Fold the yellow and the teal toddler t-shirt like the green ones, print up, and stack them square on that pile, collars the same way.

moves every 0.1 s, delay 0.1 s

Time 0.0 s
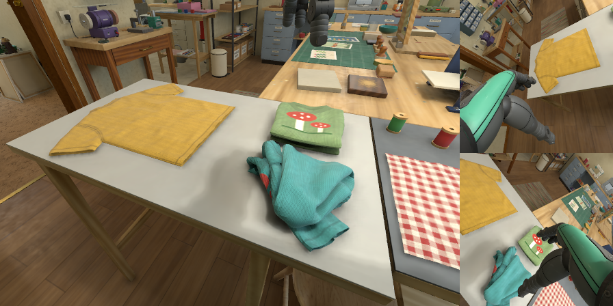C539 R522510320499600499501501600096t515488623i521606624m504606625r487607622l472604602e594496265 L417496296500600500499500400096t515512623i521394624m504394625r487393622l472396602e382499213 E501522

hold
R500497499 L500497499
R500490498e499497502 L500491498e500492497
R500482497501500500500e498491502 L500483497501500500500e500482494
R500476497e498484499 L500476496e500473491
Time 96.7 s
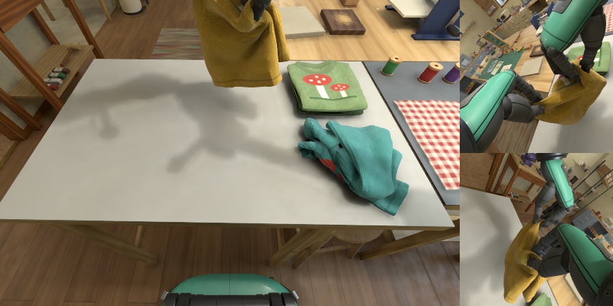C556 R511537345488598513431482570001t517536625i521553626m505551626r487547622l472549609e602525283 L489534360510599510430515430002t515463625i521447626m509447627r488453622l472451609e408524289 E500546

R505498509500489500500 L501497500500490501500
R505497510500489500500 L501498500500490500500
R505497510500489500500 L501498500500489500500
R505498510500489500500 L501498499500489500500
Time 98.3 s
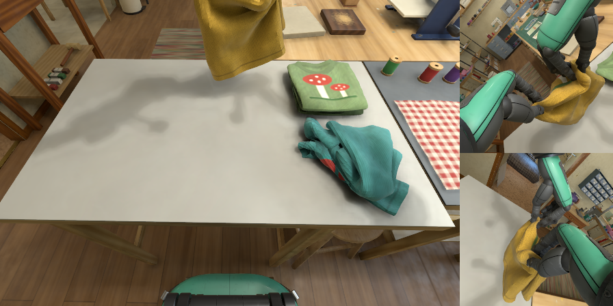C556 R517535361483598502403483517000t518537625i521553626m505550626r487547622l472549609e587527293 L490532360503599514483514402001t513463625i521447626m509446627r487453622l472451609e414515290 E500546

R501500507501491499500 L501500499500491501500
R501499506500493499500 L500499499500493500500
R500499504500495500500 L500500499500495500500
L500499499500497500500
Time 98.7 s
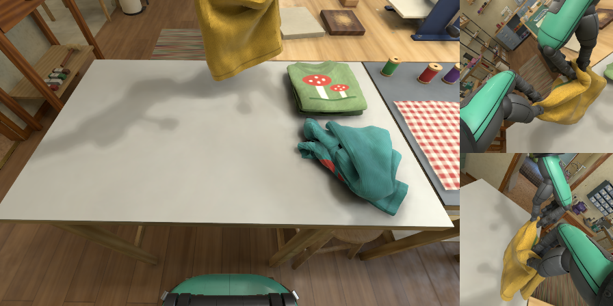C556 R517535363483598501402483505000t518537625i521553626m505550626r487547622l472549609e580525296 L490532359501599514494514401001t513463625i521447626m509446627r487453622l472451609e416513291 E500546

R500499500
hold
hold
R500500500
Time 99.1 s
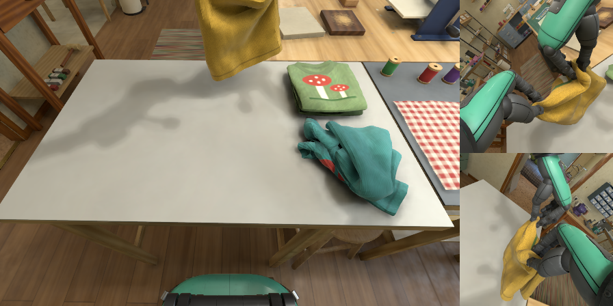C556 R517535364482598501402482504000t518537625i521553626m505550626r487547622l472549609e579525296 L491532359500599514496514401001t513463625i521447626m509446627r487453622l472451609e417513291 E500546

hold
hold
hold
hold
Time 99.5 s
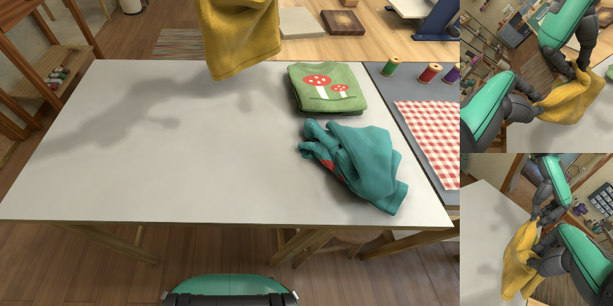C556 R517535364482598501402482504000t518537625i521553626m505550626r487547622l472549609e579525296 L491532359500599514496514401001t513463625i521447626m509446627r487453622l472451609e417513291 E500546

hold
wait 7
R500500500500502499500 L500498500
R500501501500504499500 L500497501
R500501501500505499500 L500495501
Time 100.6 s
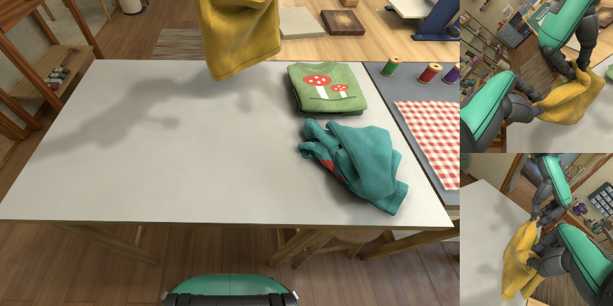C556 R517535364483598501402483505000t518537625i521553626m505550626r487547622l472549609e579525296 L491532360500599514496514401001t513463625i521447626m509446627r487453622l472451609e417513291 E500546

R500502501500506499500 L500495502
R499502501500507499500 L500494502
R500502501500507499500 L500494502
R499502502500507499500e507498498 L500494502
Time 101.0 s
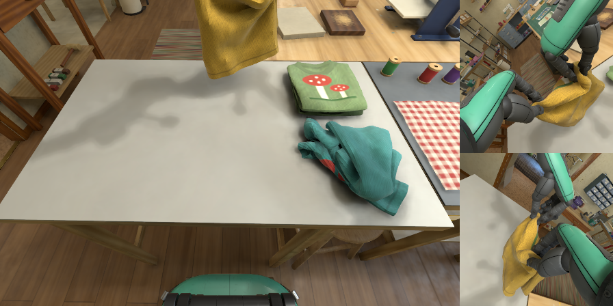C556 R517536365484599502402484513000t518537625i521553626m505550626r487547622l472549609e581526295 L491530360500599514496514401001t513463625i521447626m509446627r487453622l472451609e418512291 E500546

R500502501500506499500 L500495502
R500501501500506499500 L499496502
R500500501500505499500 L500495501
R500501501500504499500 L500497500
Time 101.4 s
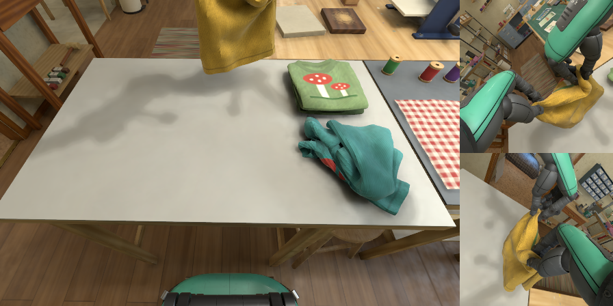C556 R517536365486599504404485522000t518537625i521553626m505550626r487547622l472549609e584525294 L491528361500599514496514401001t513463625i521447626m509446627r487453622l472451609e419511291 E500546

hold
L499499500
hold
hold
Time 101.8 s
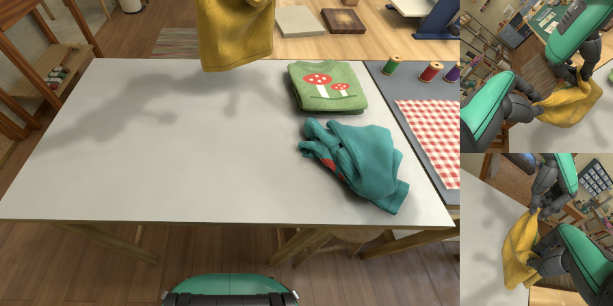C556 R517536365486599504404486525000t518537625i521553626m505551626r487547622l472549609e584525294 L491527361500599514496514401001t513462625i521447626m509446627r487453622l472451609e419511291 E500546

hold
hold
hold
B500497500
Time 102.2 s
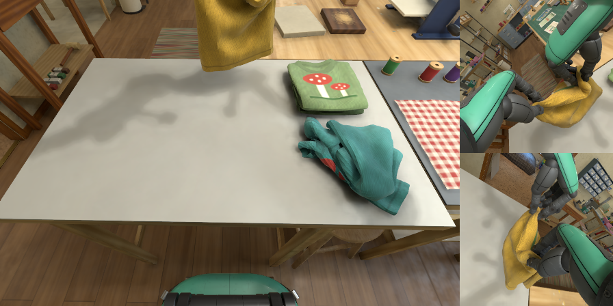C556 R517536365486599504404486525000t518537625i521553626m505551626r487547622l472549609e584525294 L491527361500599514496514401001t513462625i521447626m509446627r487453622l472451609e419511291 E500546

B500492500
B500489500
hold
hold
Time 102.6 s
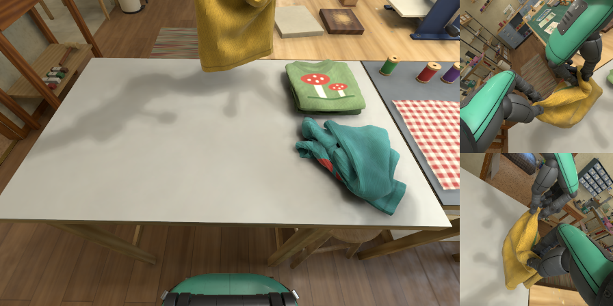C556 R517536365487599504404486525000t518537625i521553626m505551626r487547622l472549609e585525294 L491527361501599514496514401001t513462625i521447626m509446627r487453622l472451609e419511291 E500546

B500499500
B500498500
B500497500
B500496500
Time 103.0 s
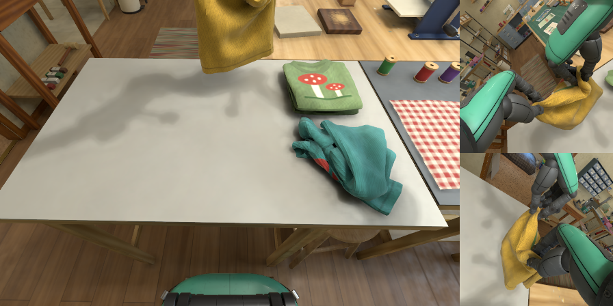C556 R517536365487599504404486525000t518537625i521553626m505551626r487547622l472549609e585525294 L491527361501599514496514401001t513462625i521447626m509446627r487453622l472451609e420511291 E500546

B500494500
B500494500
B500493500
B500493500
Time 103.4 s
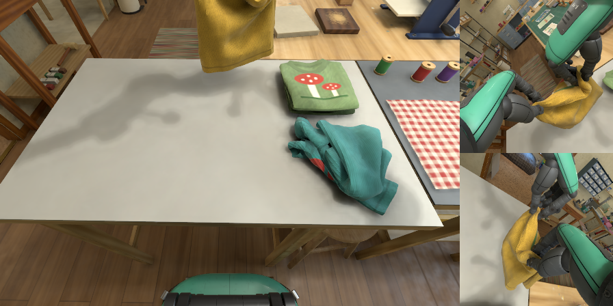C556 R517536365486599504404486525000t518537625i521553626m505551626r487547622l472549609e584525294 L491527361500599514496514401001t513462625i521447626m509446627r487453622l472451609e419511291 E500546

B500491500
B500491500
B500490500
B500490500
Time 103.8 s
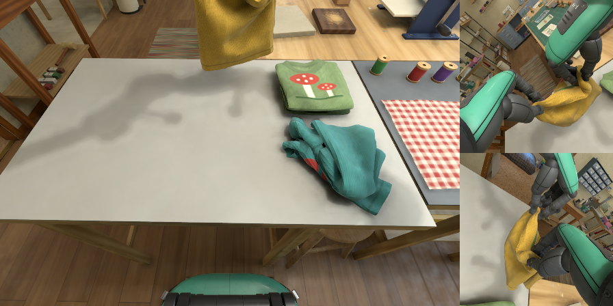C556 R517536365486599504404486525000t518537625i521553626m505551626r487547622l472549609e584525294 L491527361500599514496514401001t513462625i521447626m509446627r487453622l472451609e419511291 E500546

B500489500
B500489500
B500489500
B500489500
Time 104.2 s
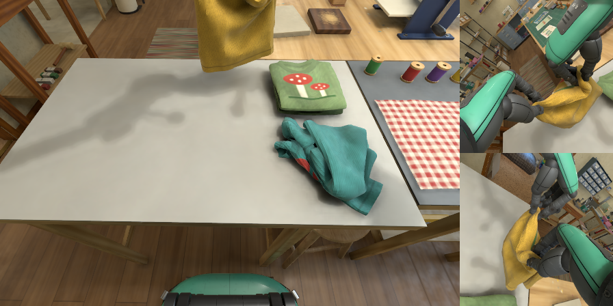C556 R517536365486599504404486525000t518537625i521553626m505551626r487547622l472549609e584525294 L491527361500599514496514401001t513462625i521447626m509446627r487453622l472451609e419511291 E500546

B500488500
B500488500
B500489500
B500489499
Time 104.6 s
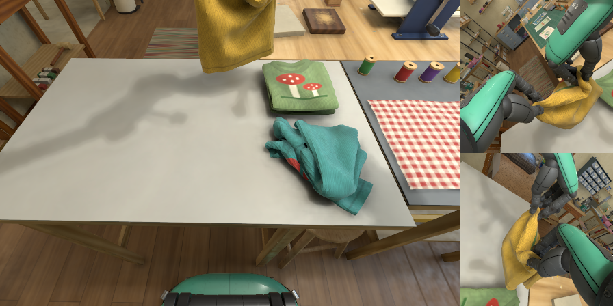C556 R517536365486599504404486525000t518537625i521553626m505551626r487547622l472549609e584525294 L491527361500599514496514401001t513462625i521447626m509446627r487453622l472451609e419511291 E500546

B500489499
B501489500
B501490500
B500490500
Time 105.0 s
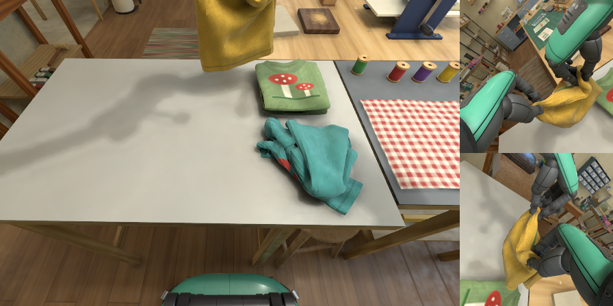C556 R517536365486599504404486525000t518537625i521553626m505551626r487547622l472549609e584525294 L491527361500599514496514401001t513462625i521447626m509446627r487453622l472451609e419511291 E500546

B500491500
B500492500
B500493500
B500493500
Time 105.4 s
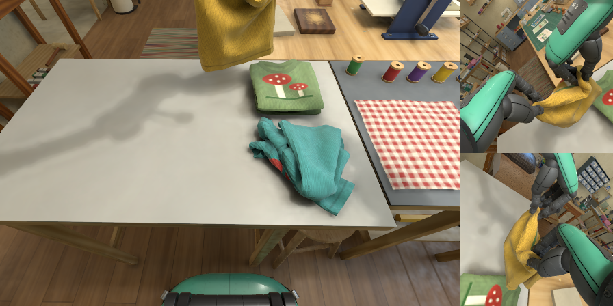C556 R517536365486599504404486525000t518537625i521553626m505551626r487547622l472549609e584525294 L491527361500599514496514401001t513462625i521447626m509446627r487453622l472451609e419511291 E500546

B500494500
B500495500
B500496500
B500496500
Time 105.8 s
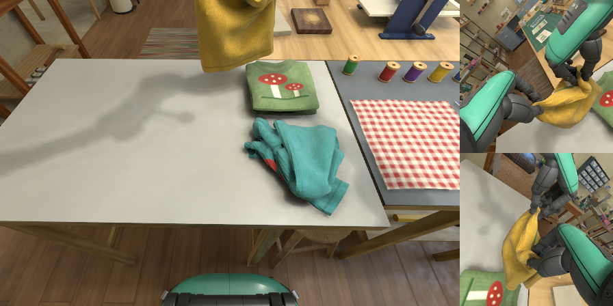C556 R517536365486599504404486525000t518537625i521553626m505551626r487547622l472549609e584525294 L491527361500599514496514401001t513462625i521447626m509446627r487453622l472451609e419511291 E500546

hold
hold
hold
hold
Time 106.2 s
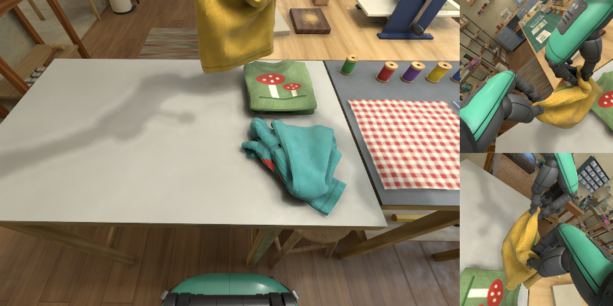C556 R517536365486599504404486525000t518537625i521553626m505551626r487547622l472549609e584525294 L491527361500599514496514401001t513462625i521447626m509446627r487453622l472451609e419511291 E500546

hold
hold
hold
hold
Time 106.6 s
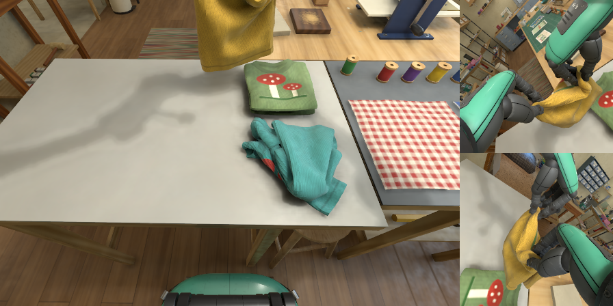C556 R517536365486599504404486525000t518537625i521553626m505551626r487547622l472549609e584525294 L491527361500599514496514401001t513462625i521447626m509446627r487453622l472451609e419511291 E500546

hold
hold
hold
hold
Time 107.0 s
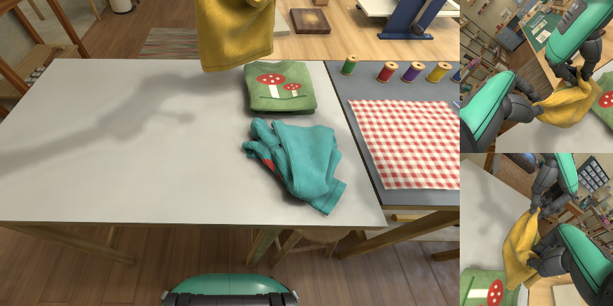C556 R517536365486599504404486525000t518537625i521553626m505551626r487547622l472549609e584525294 L491527361500599514496514401001t513462625i521447626m509446627r487453622l472451609e419511291 E500546

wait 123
R504499501500501500500 L503499502
R508500504500502500500 L508499504501500500500
R513500507500504500500 L512500507
R516501509500506501500 L516500509502500500500
R519500511501507501500 L518500511502500500500
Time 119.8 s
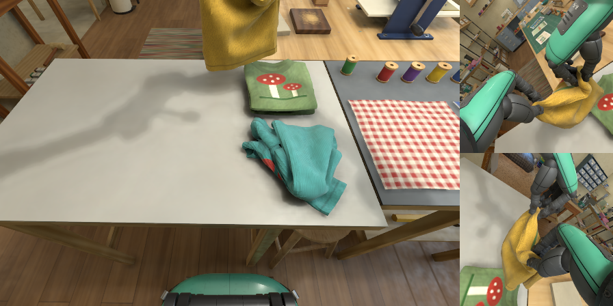C556 R519536367486599504405486528000t518537625i521553626m505551626r487547622l472549609e585525294 L493527363500599514496514401001t513462625i521447626m509446627r487453622l472451609e422511292 E500546

R520501512501507501500 L520500512503500500500
R521501512500507501500 L520500513503500500500
R520502513500507501500 L519500514503500500500
R519502513501508501500 L518500514503500500500
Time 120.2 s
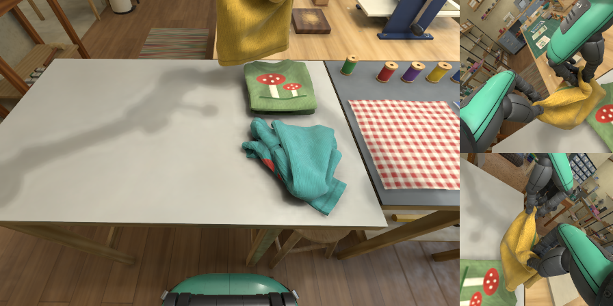C556 R527537371485599506409484537000t518537625i521553626m505551626r487547622l472549609e588525292 L501528368500598518496518402001t513462625i521447626m509446627r487453622l472451609e430511295 E500546

R519502514501508501500 L518500515503500499500
R520503515501508501500 L519501516503500499500
R520504516501509501500 L519502517504500500500
R520507517501510501500 L519505518504500500500e522501501
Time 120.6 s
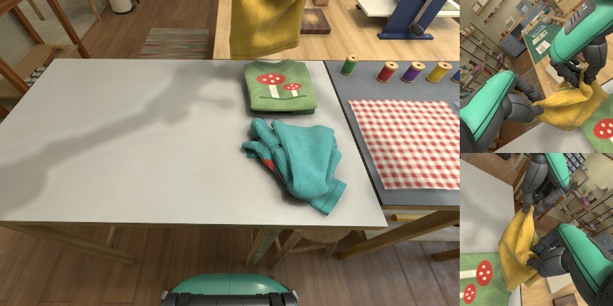C556 R535537377484598509413482546000t518537625i521553626m505551626r487547622l472549609e589526292 L509528375501598521496521402001t513462625i521447626m509446627r487453622l472451609e438511296 E500546

R518510517501509501500 L517507518505500499500e519501501
R513512513501508501500 L513510514505500499500
R508514508501507501500 L508512508504500500500
R504515504 L503515503503500500500
